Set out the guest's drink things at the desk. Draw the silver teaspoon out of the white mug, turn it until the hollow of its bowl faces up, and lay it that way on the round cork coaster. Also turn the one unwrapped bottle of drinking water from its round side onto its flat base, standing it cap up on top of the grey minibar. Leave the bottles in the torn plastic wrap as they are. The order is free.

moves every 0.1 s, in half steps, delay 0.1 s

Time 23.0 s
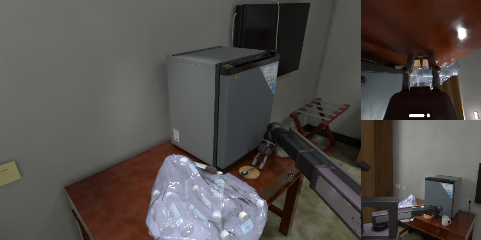C525 R590674487455582465562500421028e616634480

R500488500e500488500
R500474500e500476500
R500462500e500464500
R500450500e503458503
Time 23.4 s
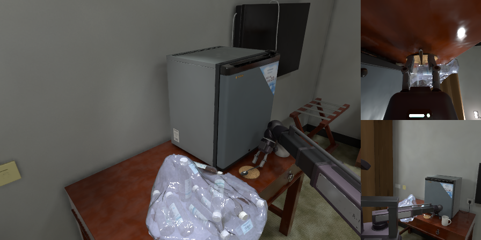C525 R590669487455582465562500421028e616629480

R500442500e506456505
R500444500e503458503
R500448500e501458502
R498448501e500458500
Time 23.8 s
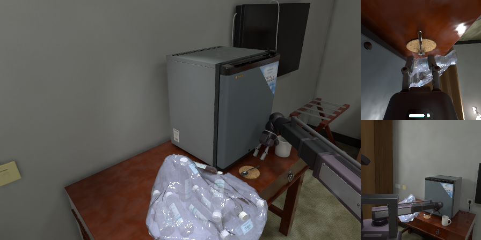C525 R590659487454581464562500421028e616619480

R498446501e501458502
R500446500e501458502
R500448500e502458499
R500448500e500458500
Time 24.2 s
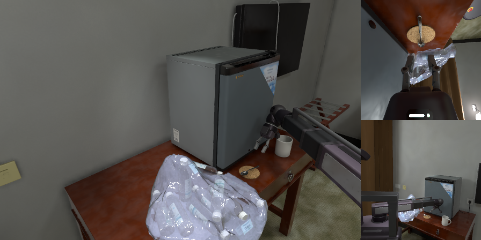C525 R590649487454581464562500421028e616609480

R500448500e500458500
R500452500e500458500
R500460500e497458497
R500474500e497470497
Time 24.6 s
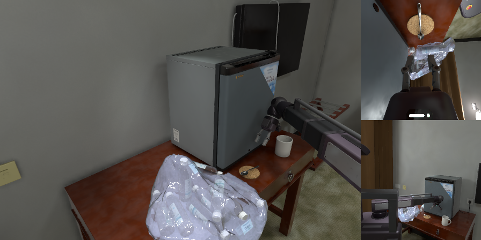C525 R590639487455582464562500421028e616599480

R500490500
hold
hold
hold
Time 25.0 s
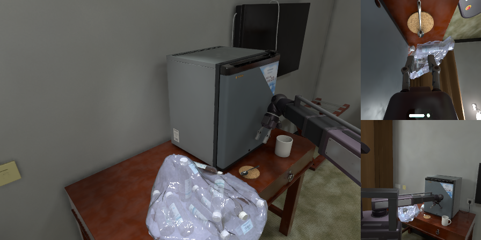C525 R590638487455582465562500421028e616598480

R488504483506494498540
R477510461511488494540
R465514444517482493540
R459516436522476491537
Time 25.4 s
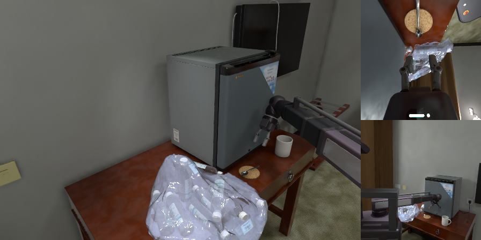C525 R586640480461586467568504427044e610598471

R457516436525476492500
R456516441525476492500
R456514449525476492500
R454512456525476494500
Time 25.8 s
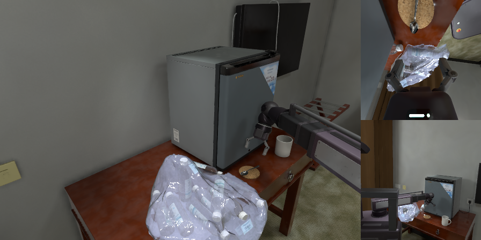C525 R576643467472593478581511443070e597598453

R454510460525474494500
R454508466523474495500
R453506471524476497500
R450506476525476498500
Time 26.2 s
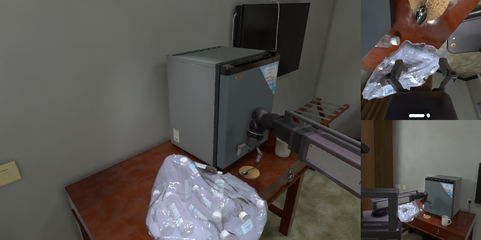C525 R565645459479597492591517463070e587598440

R450504480525474498500
R447500485524474497500
R446498490522474497500
R446498494522472497500
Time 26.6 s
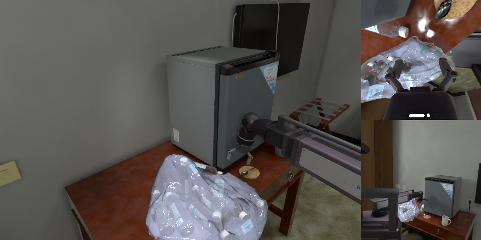C525 R554646455481598506597520485070e576598431

R445500499520470496500
R444498501518470496500
R443498506517470495500
R446496509517470493500
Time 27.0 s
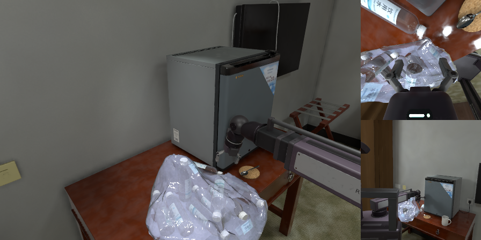C525 R541645456482597516598516511070e565598428

R447498513514470491500
R450500514512468490500
R454500519508468487500
R456500520508468485500
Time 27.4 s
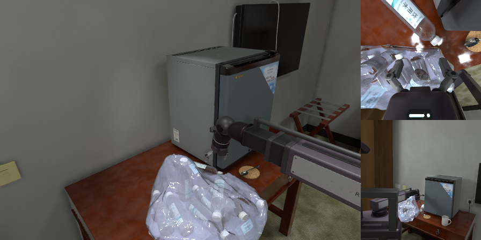C525 R530645459486597521593506535070e553598430

R463500522506470486500
R468500525503470484500
R473502527502470480500
R476502529500470481500
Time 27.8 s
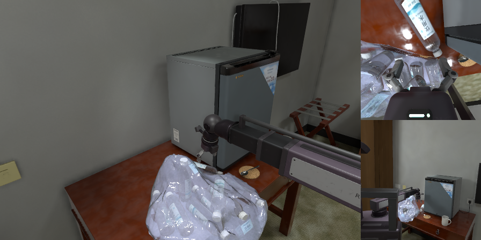C525 R523646464494597522582493556070e543598435

R479502528498472480500
R484500530497472478500
R487502531495472478500
R491500532493474479500
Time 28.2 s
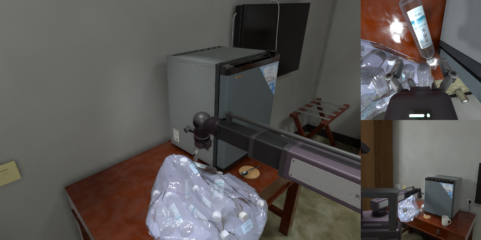C525 R519646471505598519566482573070e534598443

R495498531491474478500
R499498530489476478500
R499498523491482484500
R500498515495490491500
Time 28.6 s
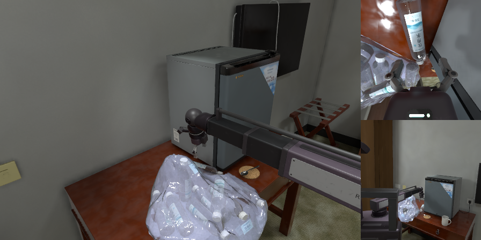C525 R518646477517598514549480585070e527598452

R502498506498496494500
R501500502499498498500
hold
R500500500
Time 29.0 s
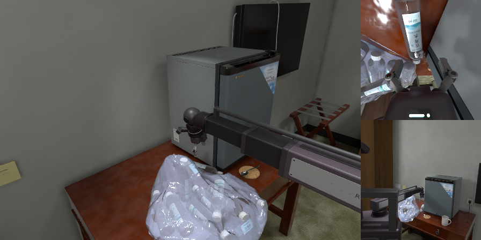C525 R518645478519597513546479586070e527598453

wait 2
R500504500
R500514500e498514501
R500528500e498528501
R500542500e500538500
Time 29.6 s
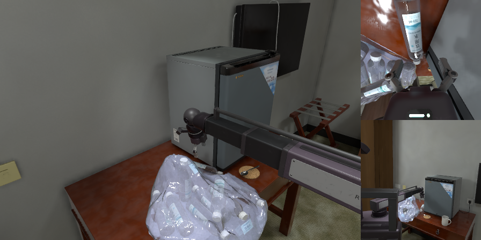C525 R518648478519597513546479586070e527601453

R500554500e501544502
R500556500e501544502
R500554500e501542502
R500554500501500497500e498542501
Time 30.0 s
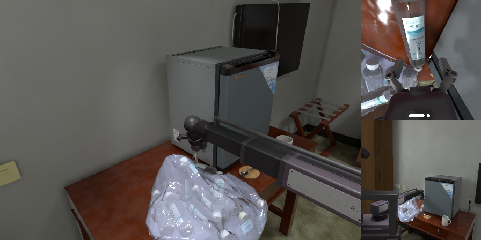C525 R519658478518598513547480586070e527611454

R500556500e498542501
R498554501e500542500
R500554500e500542500
R500548500e500542500
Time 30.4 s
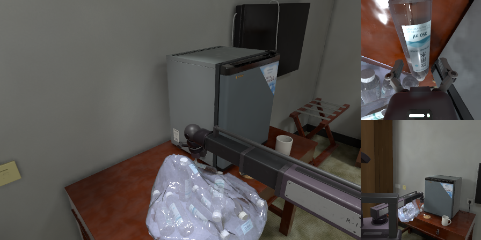C525 R518668478518597513547480586070e527621454

R500536500e497536499
hold
hold
hold
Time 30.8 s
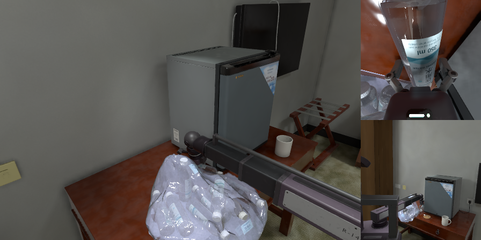C525 R518674478519597513546479586070e526626453

hold
hold
R500500500500500500478
hold
hold
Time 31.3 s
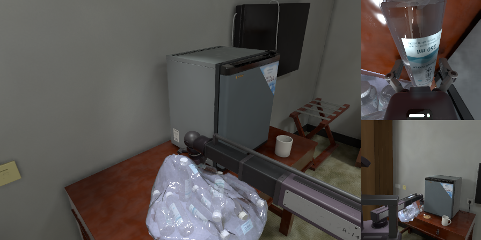C525 R518673478519597513546479586066e526626453

hold
hold
hold
hold
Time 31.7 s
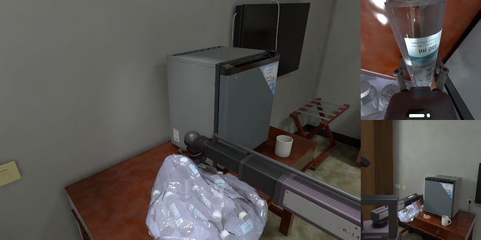C525 R518673478519597514546479586051e526626453

R500500500500500500495
hold
hold
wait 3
R500494500
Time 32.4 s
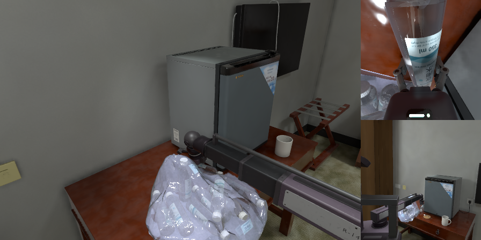C525 R518673478519597514546479586051e526626453

R500488500e501486502
R500480500e501480502
R500472500e500474500
R500464500e500466500
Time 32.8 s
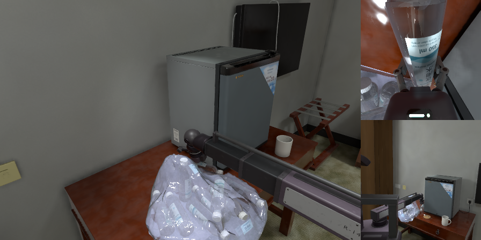C525 R518669478519597513546479586051e526622453

R500458500e500462500
R500454500e500458500
R500450500e499456498
R500446500e497458499
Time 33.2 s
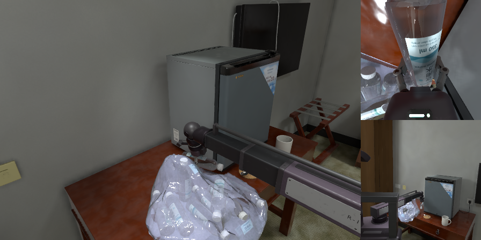C525 R518660478519597514546479586051e526612453

R499442498e497458497
R499442498e497458499
R500442500e499458498
R500444500e500456500
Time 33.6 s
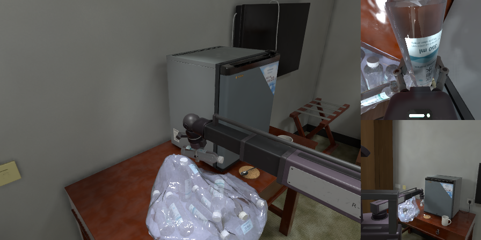C525 R518650478520597514546478586051e526602453

R500442500e500458500
R500442500e500458500
R500442500e500456500
R500442500e500458500
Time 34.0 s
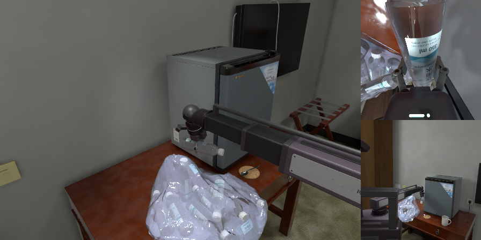C525 R518640478520597514546478586051e526592453

R499442498e500458500
R499442498e499458498
R500440500e500456500
R500440500e500458500
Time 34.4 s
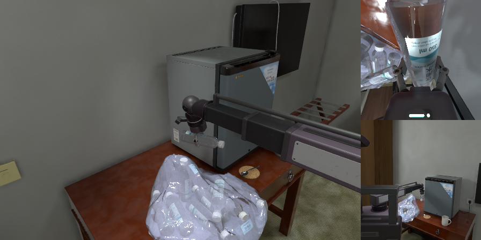C525 R518630478520597514546478586051e526582453

R500444500e500458500
R500442500e500456500
R500442500e500458500
R500440500e499456498
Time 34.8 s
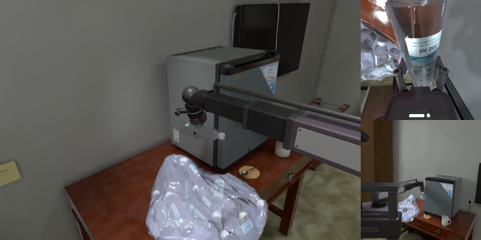C525 R518620479520597514546478586051e526572453

R499442498e499458498
R499442498e499458498
R502442499e500458500
R502442499e500458500
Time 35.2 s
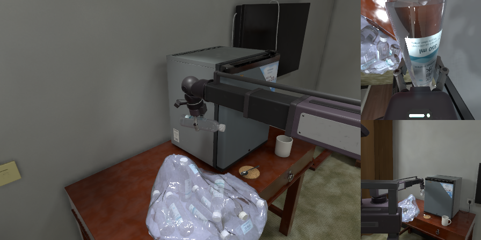C525 R518610478520597514546478586051e526562453

R500442500e500458500
R500440500e498456501
R500444500e500458500
R500442500e500458500
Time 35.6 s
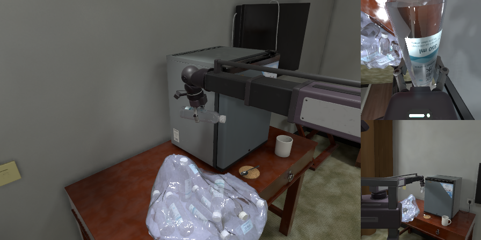C525 R518600478520597514546478586051e526552453

R500442500e500456500
R499442498e499456498
R499442498e499458498
R500444500e500458500
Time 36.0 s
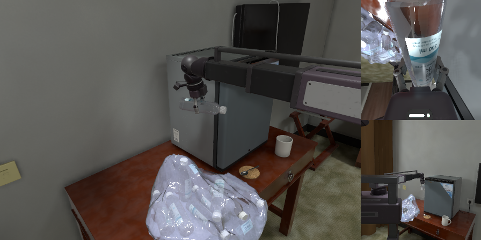C525 R518590478520597514546478586051e526542453

R500442500e500458500
R500444500e500456500
R500448500e500458500
R500454500e503458501
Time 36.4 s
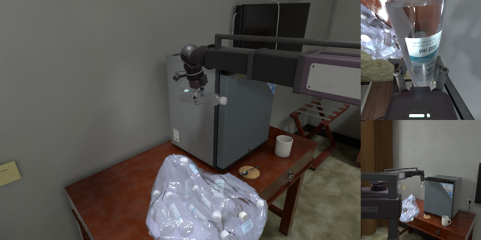C525 R518580478520597514546478586051e526532453

R500464500e503464501
R500474500e500478500
R500484500e500488500
hold
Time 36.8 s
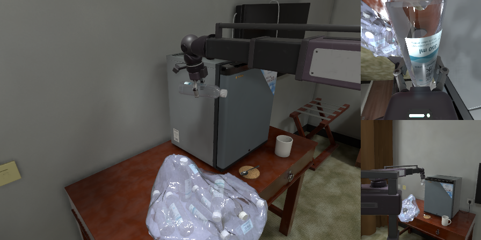C525 R518574479519597514546479586051e526526453

hold
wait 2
R496496493500498494500
R490494488500494487500
R483490485502490480500
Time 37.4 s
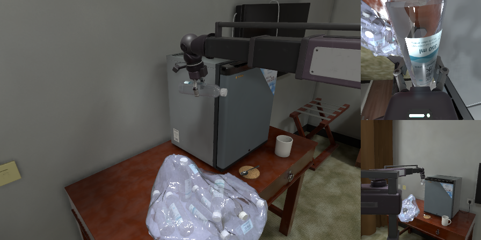C525 R518573478522597514544477587051e524526452

R481484485504488473500
R482478489507486468500
R485476492508486466500
R488472495511488467500
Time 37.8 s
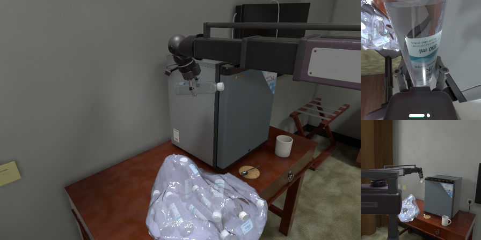C525 R514569475540589520530466589051e511526447

R490468501511488467500
R491464505512488467500
R494460508514490466500
R495458510514490466500
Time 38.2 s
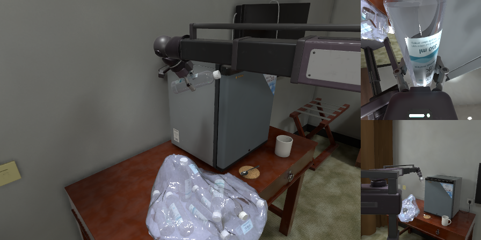C525 R512562476559574532511453588051e502526444

R494454514515490468500
R495450516515492468500
R497448516514492466500
R497446516514492466500
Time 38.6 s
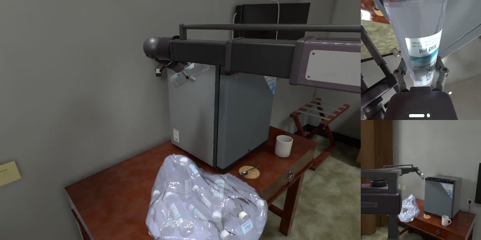C525 R511552479572553544492443582051e495526442

R497444518516494465500
R496442520516494465500
R497440522514494466500
R499438523512496465500
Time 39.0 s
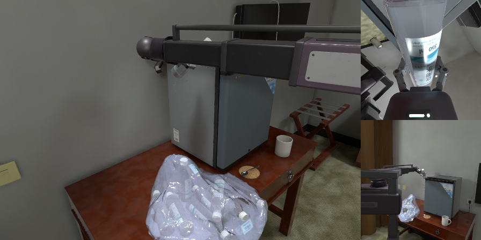C525 R510540483581528552473439574051e490526443

R502438525512498465500
R503438529509498463500
R506440532505500463500
R510442537503502463500
